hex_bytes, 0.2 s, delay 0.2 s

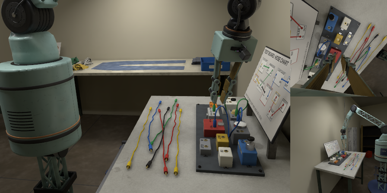R 265 308 899, -12 96 26, -99 -9 -11, 24. Base. Camera 501, -2 31 95, 100 5 0

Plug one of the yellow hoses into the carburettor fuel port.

8E892A7F57729A0886BCF800800800
